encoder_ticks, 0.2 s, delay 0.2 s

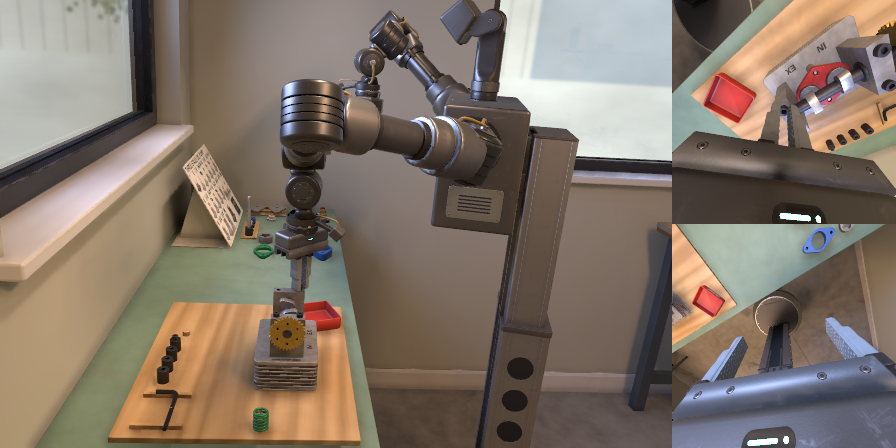R joints 131 28 -89 134 -77 39 -159, 352 -160 1273, 0 0 -100, 0 -100 0, 110. L joints 112 49 -126 134 -66 -3 137, 386 324 1035, 0 0 -100, 53 85 0, 12. Torso joints 847. Base. Camera 92 1431 1533, 19 -93 -30, -97 -22 6
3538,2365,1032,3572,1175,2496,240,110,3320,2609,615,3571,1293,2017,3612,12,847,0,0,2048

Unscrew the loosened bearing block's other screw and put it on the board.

3538,2364,1031,3572,1175,2495,241,110,3315,2613,623,3571,1286,2015,3930,0,848,0,0,2048
